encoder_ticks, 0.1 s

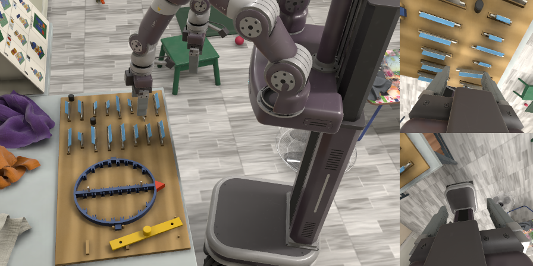R joints -16 21 21 126 0 13 16, 331 -113 88, 0 0 -100, 0 -100 0, 94. L joints -13 39 13 100 -9 23 44, 473 109 69, 8 4 -100, 40 -92 -1, 77. Torso joints 702. Base. Camera 182 1196 1072, 6 -70 -71, -99 -14 5
1869,2284,2288,3477,2044,2192,2231,94,1902,2495,2200,3188,1948,2311,2553,77,702,0,0,2048

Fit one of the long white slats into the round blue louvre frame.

1869,2285,2288,3477,2046,2191,2229,94,1867,2506,2207,3178,1941,2303,2623,77,702,0,0,2048
